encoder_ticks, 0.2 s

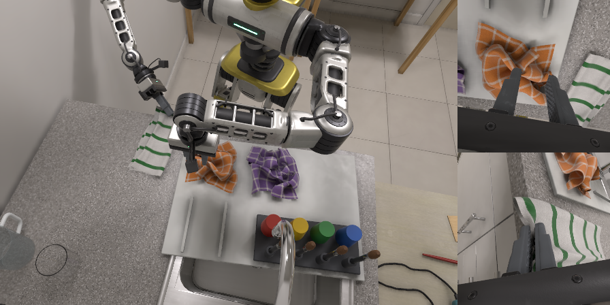R joints 77 83 -116 128 -23 17 -164, 325 -149 182, 28 85 -44, 58 21 79, 6. L joints 98 23 -86 87 97 -97 -95, 469 68 312, 0 0 -100, 34 -94 0, 31. Torso joints 427. Base. Camera 730 299 1011, -41 -22 -89, -52 85 3
2926,2987,724,3504,1787,2239,177,6,3162,2306,1069,3037,3149,942,962,31,427,0,0,2048

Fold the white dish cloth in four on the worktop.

2927,2993,722,3508,1783,2242,180,3,3162,2306,1069,3036,3149,942,962,31,427,0,0,2048
